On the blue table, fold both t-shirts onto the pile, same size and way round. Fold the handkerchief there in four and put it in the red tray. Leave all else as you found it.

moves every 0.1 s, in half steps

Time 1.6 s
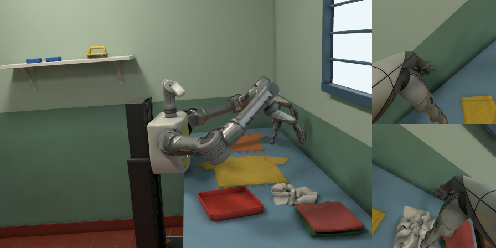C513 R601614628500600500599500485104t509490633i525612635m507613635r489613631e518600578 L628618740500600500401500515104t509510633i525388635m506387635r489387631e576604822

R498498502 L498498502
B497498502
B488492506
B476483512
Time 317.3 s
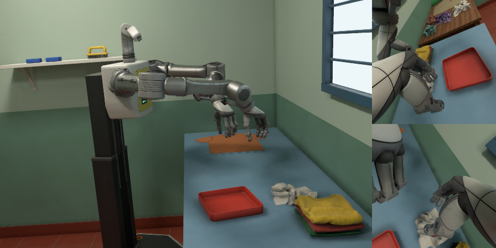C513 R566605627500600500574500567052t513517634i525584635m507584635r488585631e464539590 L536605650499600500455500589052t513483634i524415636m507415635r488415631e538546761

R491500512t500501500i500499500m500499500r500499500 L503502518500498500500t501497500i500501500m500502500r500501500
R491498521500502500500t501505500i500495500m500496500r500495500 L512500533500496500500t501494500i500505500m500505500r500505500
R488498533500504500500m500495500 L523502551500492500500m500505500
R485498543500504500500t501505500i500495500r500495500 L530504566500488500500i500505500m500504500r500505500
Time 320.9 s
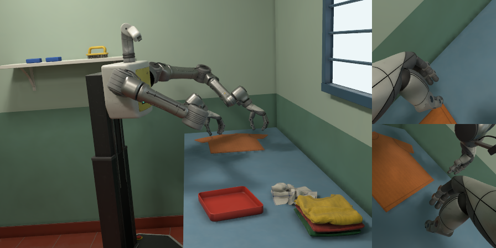C513 R533634765504600501595496530036t514525634i525577635m507577635r488577631e504588665 L599634775499600500404499527035t514475634i524424635m506423635r489423631e522554847

R485534577500508498500e493526584 L521530543502488500500
R486536573502506498500e489524578 L522532541502490500500
R486544569502504498500e494506572 L518542537500492500500
R486550563e508478569 L516550535500494500500
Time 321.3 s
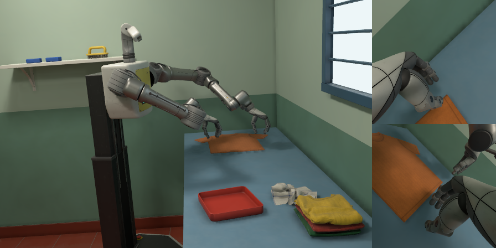C513 R530643781505600501597495526036t514525634i525577635m507577635r488577631e502592682 L604643784498600500402498520035t514475634i524424635m506423635r489423631e521558848

R489556553502502498500e508472563 L514556531500496498500
R491554544502502500500e495494552 L511554525
R494542532e488510539 L507542516500498498500
R493530520 L503530510
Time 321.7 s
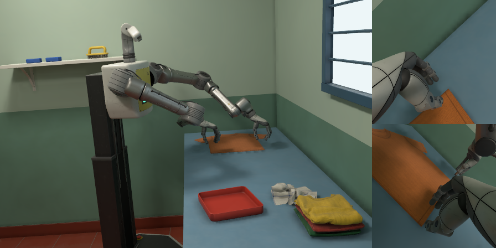C513 R529654790505600501597495524036t514525634i525577635m507577635r488577631e501590694 L607654789498600500402498518035t514475634i524424635m506423635r489423631e521565847

R496514508 L502512506
L498502500502498500500
hold
hold
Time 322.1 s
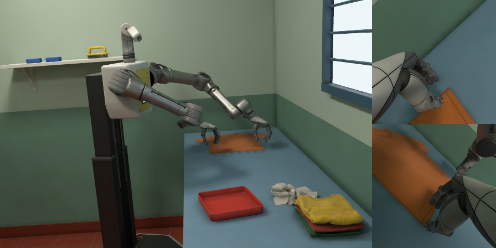C513 R528655790505600501597495525036t514525634i525577635m507577635r488577631e501591695 L607655789498600500402498517035t514475634i524424635m506423635r489423631e521566846

hold
hold
L496496498
R498498496 L496496496
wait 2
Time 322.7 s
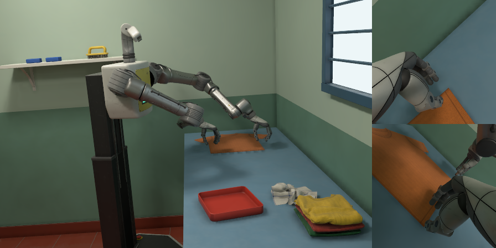C513 R529655790505600501597495525036t514525634i525577635m507577635r488577631e501591695 L607655789498600500402498517035t514475634i524424635m506423635r489423631e521566846

hold
R498500498 L496500498
R498506498500502500500 L496504498
R498512498 L496510500
R498514500 L498514500
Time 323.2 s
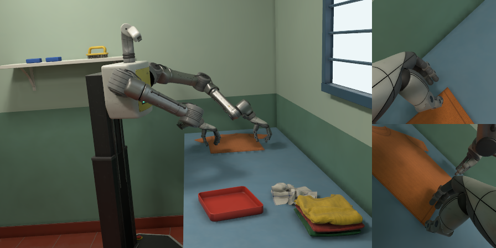C513 R529657790505600501597495524036t514525634i525577635m507577635r488577631e500592695 L607657789498600500402498517035t514475634i524424635m506423635r489423631e521567846

R498518502500502498500 L498518500500498500500
R498520502 L498522500
R498522500500502500500 L496522500500498498500
R498524500500502500500 L496522498
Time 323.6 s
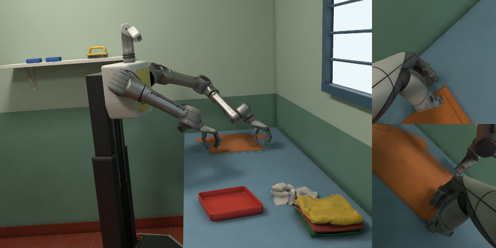C513 R529662790505600501597495522036t514525634i525577635m507577635r488577631e498594696 L607662789498600500401498516035t514475634i524424635m506423635r489423631e520571844

R498524500 L496522500500498500500
R498522500500502500500e493506510 L498522500
R500518500e495504510 L496520500500498500500
R498516500e494504508 L496518500
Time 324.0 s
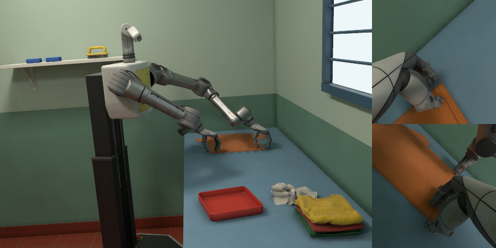C513 R529667791505600501598495521036t514525634i525577635m507577635r488577631e497596698 L606667789498600500401498515035t514475634i524424635m506423635r489423631e520575843

R498512498500502498500 L496512500
R498508500 L498506498
hold
Rt500500501i500499500m500499500r500499500 Lt500499500i501501500m500502500r500501500
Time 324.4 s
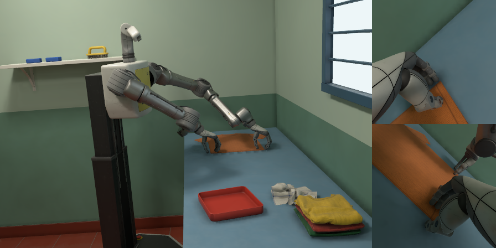C513 R529668791506600500598494521036t514525633i525577635m507577635r488577631e496597699 L606668789498600500401498515035t514475634i524424635m506423635r489423631e520576842

R500502500i500499500m499500500r500497500 L496502500t500498500i500501500m500501500r500504500
R502502500t500504500i500497500m500499500r500495500 L492502500t500493499i500504499m500502499r500506500
R504502500t501510498i499494499m500497499r500495500 L490502499t501487498i499507499m500503499r500506500
R504504500t501512498m500496499r500496500 L492502500t501488498m500503499
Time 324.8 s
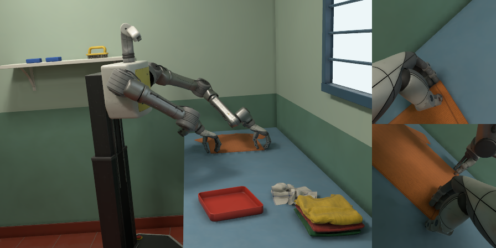C513 R530668791505600500598495521028t515529633i524573635m506574635r488572631e496597699 L605668789498600500401498515024t516468633i524429635m506426635r489429631e519576842

R504502500t501515497i499493499m500495499r500497500 L494502500t501486496i500508498m500505499r500503500
R504500500t500508498i500496499 L492500500t500488497i500507498m500505499r500503500
R504500500t500508498i500494499m500496500r500497500 L492500500t500491498
R502498498t500507498i500494499m500496500r500497500 L492498500t499495499i500503500m500503500r500503500
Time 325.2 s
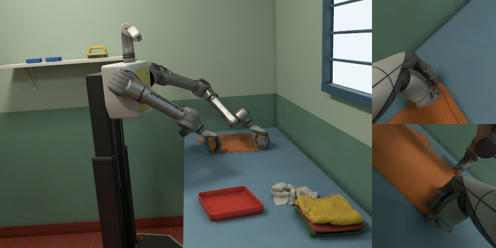C513 R531669791506600501598494520012t517540631i524567634m506569634r488569631e495597699 L605669789498600500401498515007t518457631i524437633m506431634r489432631e519577843

R502498498t499506499 L490498499t499496499i500503500m500503500r500503500
R502498498t499505499i500495499m500496499r500497500 L492498500t499496499m500504500r500503500
R502498500t499504499r500497500 L492498502t499496499i499503500r500503500
R502498500t499503499i500496499m500496499r500496500 L492500502t499496499i499503500m500503500
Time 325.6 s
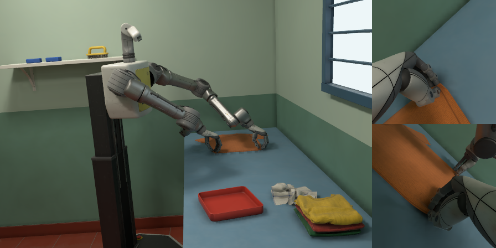C513 R532669791506600501598494520002t518546630i524562633m506565633r488565631e496597699 L603669790498600500401498515002t518455630i524438633m506435634r489436631e518577844

R502498500t499503499m500497500 L492500500t499495499i499504499m500503500r500503500e500498500
Rt499503500 L490500499t499495499i500505499e502500498
R502500500t499503499m500498500r500499500 L490502499500500500500t499495499m500503500r500502500e500502500
Rt499504499i499496499r500498500 L490502499t499494498i500506498r500502500e500504498
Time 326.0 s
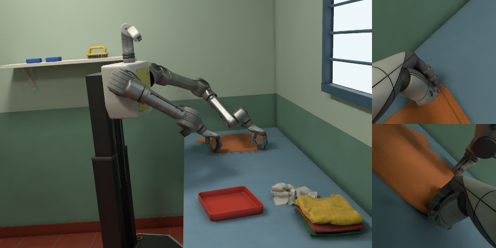C513 R533669792506600501598494521000t518547630i524561633m506562633r488563631e496597700 L602669790499600500401499514000t518454631i524438634m506437634r489438631e518576845

Rt499504499m500498500 Lt500494498m500503499r500502500e502502496
Rt499504499 Lt500493498i499507498m500503499r500502500
Rt499505499i500495499r500499500 Lt500493498
Rt499505498m500498500r500498500 Lt500493497
Rt499505498 Lt500492497i499507498m500503499r500501500
Rt499506498i499494499m500498500r500498500 Lt500492497i499508498
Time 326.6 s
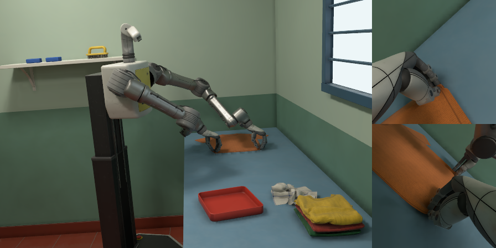C513 R533669792506600501598494520000t518547631i524560634m506560634r488559631e496596700 L602669790499600500401499514000t518454632i524439635m507439634r489441631e518576845

Rt500506498 Lt500492497
Rt500506498m500498500 Lt500492497r500501500
Rt500508498i499494498r500498500 Lt500491497m500503499
Rt500508498m500498500 Lt500491497r500501500
R498500498t500508497i499493497 Lt500491497i499508497
R498494494500500502500t500508497m500497499r500499500 L496498496500500500500t500491497m499504499r500501500
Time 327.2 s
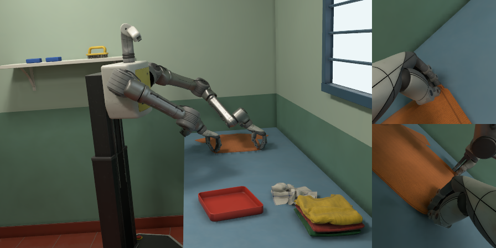C513 R533668792506600501598494521000t518547632i524560634m506559634r489557631e496596700 L602668790499600500401499514000t518454632i524439635m507439634r489442631e518576845

R500486492500500504500t500508497r500499500 L496488492t500491497
R499474486500498504500t500508497 L497476486t500490497
R497464482500498506500t500508497i499492498e519478477 L497464482500500498500t500490496r500501500
R497458476500496506500t500508497e524474471 L497456476t500490496i499509497
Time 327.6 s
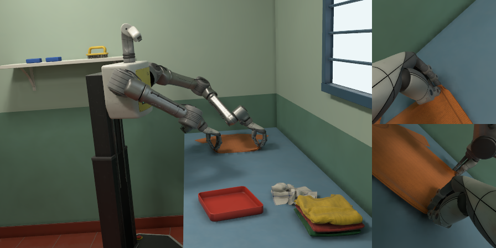C513 R533663789502600501598498522000t518547632i524560635m506558634r489556631e498594696 L602663787499600500401499514000t518454632i525439635m506440635r489443631e518574846

R498456472500496506500t500508497e522474469 L498454472t500490496
R500454468500496504500t500509497i499492497m500497499r500499500e520476465 L498454470t500490496
R498456466t500509497e518478463 L498456470t500490496
R498458466500496500500t500509497 L496458466500502500500t500490496m500504499
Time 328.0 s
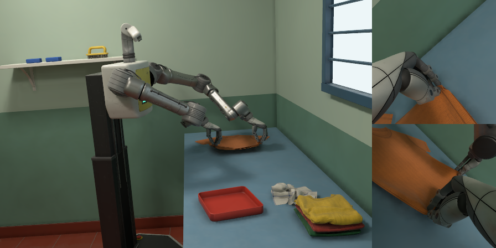C513 R533654782500600501597500524000t518547632i525559635m507558634r489555631e503589688 L602654781499600500401500514000t518454632i525440635m506440634r489444631e520569845

R496460464500496500500t500510496i498491497r500499500 L498458464500504498500t500490496
R496466466500496500500t500510496m500497499 L498464466t500490496
R498470470t500510496 L496468470500502500500t500489496i498509497r500501500
R498478474498498500500t500510496 L495476476t500489496
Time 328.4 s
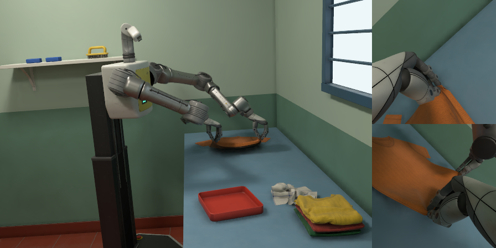C513 R533647775500600501596500527000t518547632i524559635m507558634r489555631e506586680 L602648774500600500401500516000t518454632i525440635m506441635r489444631e522566844

R497484482t500510496m499496499 L497482482500502500500t500489496
R499490490500498500500t500510496r500499500 Lt501489496
Rt500510496 Lt501489496
Rt500511496 Lt501489496
Rt500511496 Lt501489496
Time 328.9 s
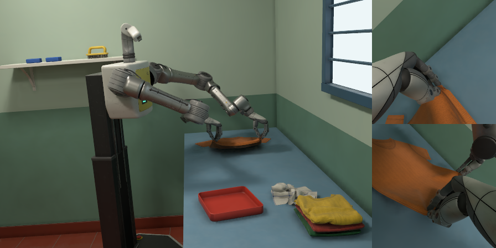C513 R533646774500600500596500528000t518547632i524559635m506557635r489554631e506585677 L602646773500600500401500517000t518454632i525440635m506441635r489444631e523565843

Rt500511496i499491496 Lt501489496r500501500
Rt500511496 Lt501489495i499510496m500504498
Rt500511496i499490496 Lt501489495
Rt500511496 Lt501489496
Rt500511495 Lt501489496
Rt501511495m500496498r500499500 L498496498t501488496
R496492494t501511495 L498490492t501489496
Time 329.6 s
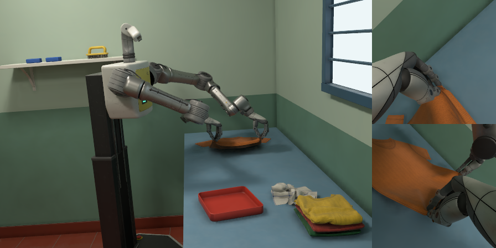C513 R533646774500600500596500528000t518548632i525559635m506557635r489554631e506585677 L602646773500600500401500517000t518454632i526441635m506441635r489445631e523565843

R497486486t500511496 L497484486t501489496
R498474474500498500500t500511496e509480477 L498474474t501489496
R496466464t501511496e512474467 L498464466t501489496
R497458458500498500500t501511495 L499454458502502500500t501489496
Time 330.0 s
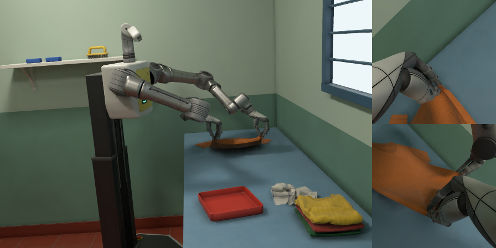C513 R533641769500600500596500529000t518548632i525559635m506557635r489553631e508581672 L602642768500600500401500517000t518454633i526441635m506441635r489445631e525564841

R497452452500496500500t501511495 L497450452t501489496e520476475
R497450448t501511495 L497446450t501489496e522474471
R497450448498496502500t501511496 L497448450500502500500t501489496e522476469
R497450450t501511496 L495448448t501489496
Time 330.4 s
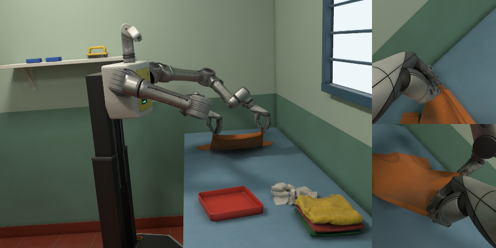C513 R533631759500600500595500531000t518548632i525559635m506557635r489553631e509575661 L602631758500600500402500518000t518454633i526441635m506441635r489445631e529558836

R497448450500496500500t501511496 L497448450t501489496
R495450448t501511495 L497448450t501489496
R497450448500498500500t501511495 L497448448t501489496
R497450448498496500500t501511495e495458448 L495450446500502500500t501489496
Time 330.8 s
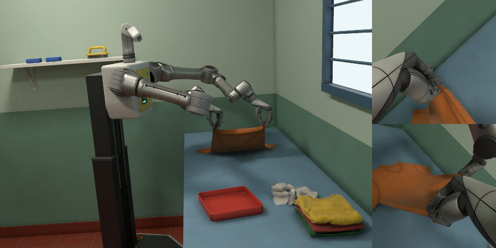C513 R533621748500600501594500533000t518548632i525559635m506556635r489553631e509569650 L602621747500600500402500519000t518454633i526441635m506441635r489445631e533554830

R497450448t501511496e493456446 L497450448t501489496
R495452448500496502500t501511496e489458445 L497450448t501489496
R495452448t501511496 L497450448500502500500t501489496
R497450446498496500500t501511495 L497448446t501489496
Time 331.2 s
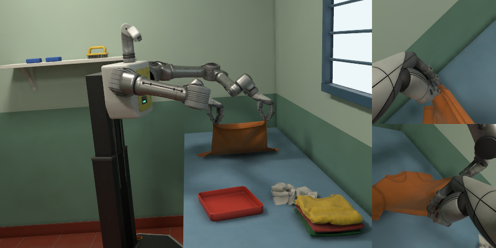C513 R533610737500600500593500536000t518548633i525559635m506556635r489553631e507560638 L602611736500600500402500520000t518454633i526441635m506441635r489445631e537550822

R497452446t501511495 L497450448t501489496
R497452448500498500500t501511495 L495452448502502498500t501489496e515476451
R497452448500496500500t501511496 L495452448t501489496e515472449
R495452446500496500500t501511496 L495452446t501489496e511476451
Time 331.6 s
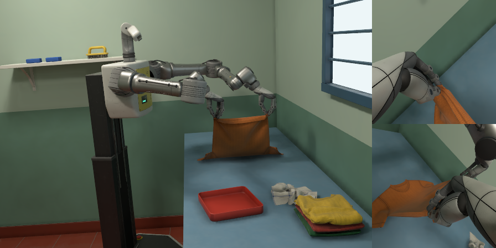C513 R533600726500600500593500538000t518548632i525559635m506556635r489553631e502551627 L602601725500600501402500521000t518454633i526440635m506441635r489445631e540544813

R495454446500496500500t501511496 L495454446t501489496
R497452446t500510496 L497450446498502500500t501489496
R497454448500496502500t500510496 L497452446t501489496
R497454448t500510496 L497452446t501489496
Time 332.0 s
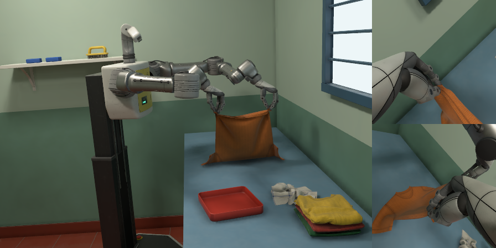C513 R533591714500600500591500540000t518549632i525558635m506556634r489553631e495544615 L602591714500600500402500522000t518454633i526440635m506441635r489445631e542540803

R497454446498496500500t500510496e457450451 L495454446t501489496
R497454446t500510496e455450453 L495454446t501489496
R497454448500496500500t500510496e452462457 L495454448500502498500t501489496
R495454448t500510496e450464461 L497454448t501489496
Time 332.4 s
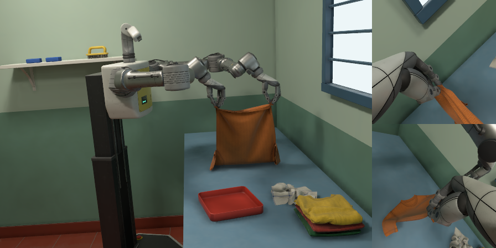C513 R533581703500600500590500543000t518549632i525558635m506556634r489553631e486534605 L602582702500600500403500523000t518454633i526440635m506441635r489445631e542535792

R497454446500496500500t500510496e448464463 L497452446500502500500t501489496
R497454448t500510496 L497454448t501489496
R497454448500496500500t500510496 L495452448t501489496
R497452448t500510496 L495452448500502498500t501489496
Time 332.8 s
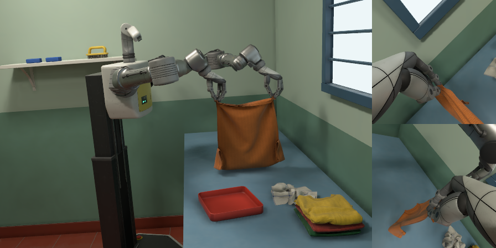C513 R533572691500600500589500545000t518549632i525558635m506556634r489553631e474526597 L602572690499600500403499523000t518454633i526440635m506441635r489445631e541529779

R497452450498496502500t500510496 L497452450t501489496
R497452450498496502500t500510496 L497452450t501489496
R499450452500496500500t500510496 L497452452498502500500t501489496e480472435
R499454456500496500500t500510496 L497456456t501489496
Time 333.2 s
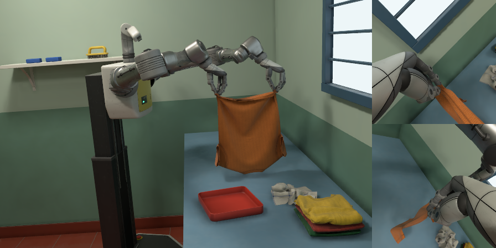C513 R533562679500600500588500548000t518549632i525558635m506556634r489553631e463520592 L602563679500600501403499525000t518454633i526440635m506441635r489445631e538524766

R498460462t500510496 L496458462500502498500t501489496
R498468472500498500500t500510496 L496468472t501489496
R497476482500498500500t500510496 L497476482t501489496
R498486492t500510496 L498488494t501489496
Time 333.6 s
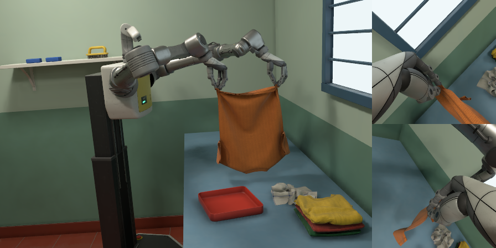C513 R533555672500600500587500550000t518549632i525558635m506556634r489553631e457516590 L602556671500600501403500526000t518454633i526440635m506441635r489445631e535520757

Rt500510496 Lt501489496
Rt500510496 L498498504t501489496
Rt500510496 Lt501489496
Rt500510496 Lt501489496
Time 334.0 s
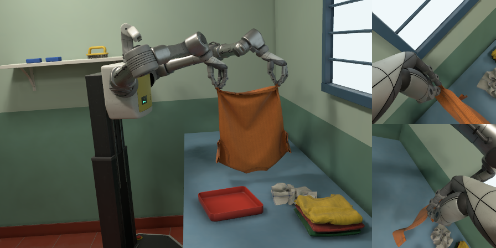C513 R533555672499600500587500550000t518549632i525558635m506556634r489553631e456516590 L602556671500600501403500526000t518454633i526440635m506441635r489445631e535520756

Rt500510496 Lt501489496
R498498504t500510496 Lt501489495
R498498508t500510496 L496498508t501489495
Rt500510496 Lt501489496
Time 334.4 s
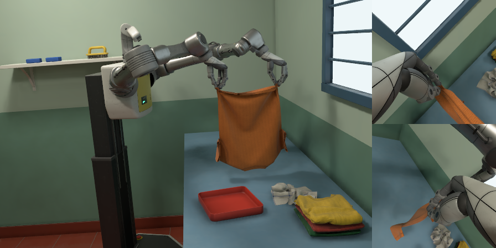C513 R533555672500600500587500550000t518549632i525558635m506556634r489553631e456516590 L602556671500600501403500526000t518454633i526440635m506441634r489445631e535520757

Rt500510496 Lt501488496
Rt500510496 Lt501488496
Rt500510496 Lt501488496
Rt500510496 Lt501489495
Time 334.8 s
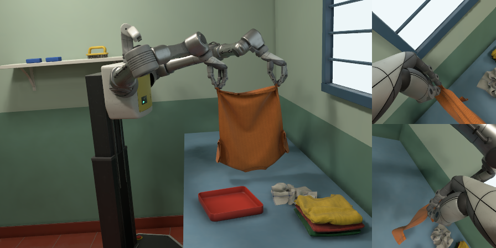C513 R533555672500600500587500550000t518549632i525558635m506556634r489553631e457516590 L602556672500600501403500526000t518453633i526440635m506441634r489445631e535520757

R498500504t500510496 Lt501489495
R498504508t500510496 L497502510t501489495r500501500
R497510516t500510496 L497510520t501488496m500504499
R498520526500502500500t500510496 L498520530498500502500t501488496
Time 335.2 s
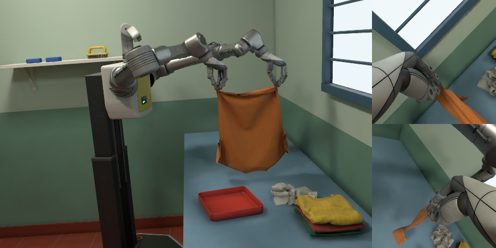C513 R533556673500600500587500550000t518549632i525558635m506556634r489553631e458517590 L602557673500600501403500526000t518454633i526440635m506442634r489446631e536521759

R500530534t500510496 L500528538498498502500t501488496
R499540542500504498500t500510496 L499534546t501488495m500504498
R497544546500504498500t500510496 L497540550t501488495i497511496
R497544550500504500500t500510496 L497542552500498500500t501488495
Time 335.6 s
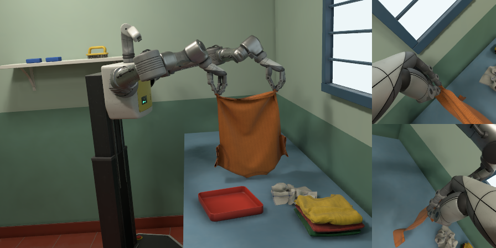C513 R533564681500600500588500547000t518549632i525558635m506556634r489553631e464521593 L602564681500600500403500525000t518454633i526440635m506442635r489446631e539525770

R497544552500504500500t500510496e549526521 L497544554t501488495e513524551
R497544552t500510496 L497544554t501488495e511522549
R497544552500502500500t500510496 L497542554t501488495e509524549
R497546550500504500500t500510496 L499544552500498502500t501488495
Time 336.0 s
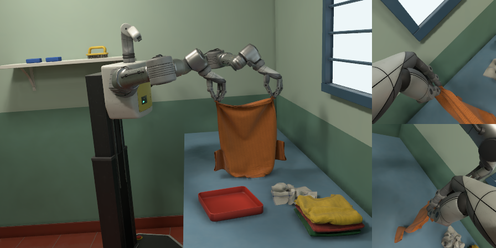C513 R532574691500600500589500545000t518549632i525558635m506556634r489553631e475527598 L602574692500600500403500524000t518454633i525440635m506442635r489446631e542530782

R497546550t500510496 L499544552t501488495
R497544552500502498500t500510496 L499544550t501488495
R499544552500504498500t500510496 L497544552t501488495
R499544552t500510496 L497544552t501488495
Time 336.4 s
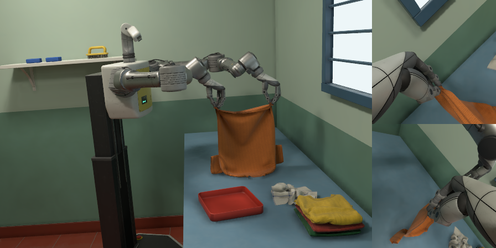C513 R532584702500600500590500543000t518549632i525558635m506556634r489553631e485536605 L602584702500600500403500523000t518454633i525441635m506442635r489446631e542536793

R497544552500502500500t500510496 L497544550500498500500t501488495
R497544552500502500500t500510496 L499544550t501487495
R497544550500504500500t500510496 L499546552t501487495e498522540
R497544550500504500500t500510496 L497546550t501487495e494520540
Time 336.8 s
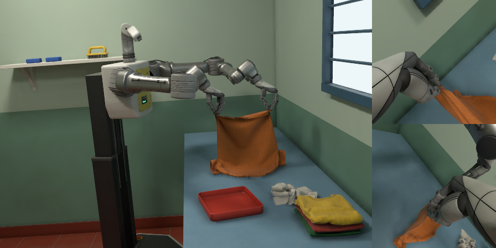C513 R532594713500600500591500541000t518549632i525558635m506556634r489553631e494545614 L602594713500600500402500522000t518454633i525441635m506442635r489446631e542541803

R497544550t500510496 L497544550t501487495
R497544552500502500500t500510496 L497544550500498500500t501487495
R499544552500504498500t500510496 L497544550t501487495
R497544550t500510496e527536552 L497544550t501487495
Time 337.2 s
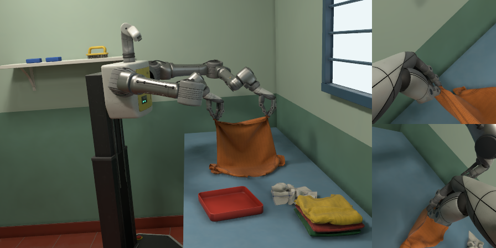C513 R532604724500600500592500539000t518549632i525558635m506556634r489553631e501555625 L601603724500600500402500521000t518454633i525441635m506442635r489446631e540546812

R497544548500502500500t500510496 L497544548t501488495
R497544548500502500500t500510496 L497544548500498500500t501488495
R497542546500502500500t500510496 L499542548t501487495e488516533
R496528532t500510496 L496528532t501487495e493510520
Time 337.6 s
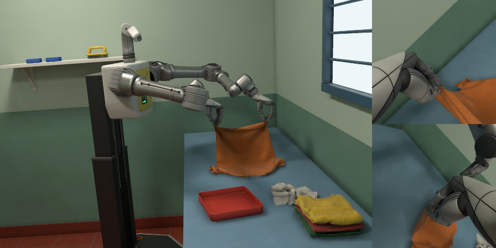C513 R532613734500600499593501537000t518549632i525558635m506556634r489553631e505562635 L601613734500600500402500521000t518454633i525441635m506442635r489446631e537551820

Rt500510496 L497508512t501487495
R496500500t500510496 Lt501487495
Rt500510496 L496498496t501487495
Rt500510496 Lt501487495
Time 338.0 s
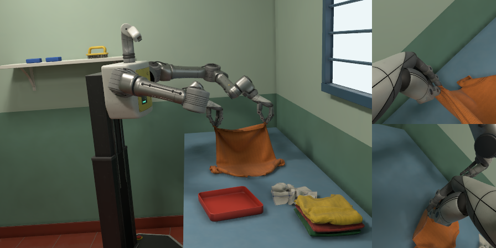C513 R532615735500600499593500537000t518549632i525558635m506556634r489553631e505564637 L601615736500600500402500521000t518454633i525441635m506442635r489446631e537551821

Rt500510496 Lt501488495
R498498500t500510496 L498498500t501488495
R498498498t500510496 L500498498t501487495
Rt500510496 Lt501487495
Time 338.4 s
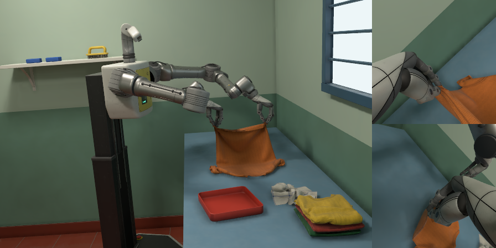C513 R532615736500600499593500537000t518549632i525558635m506556634r489553631e505564637 L601615736500600500402500521000t518454633i525441635m506442635r489446631e537551821

Rt500510496 Lt501487495
Rt500510496 Lt501487495
Rt500510496 Lt501487495
R498502504500502498500t500510496 L496502504t501487495
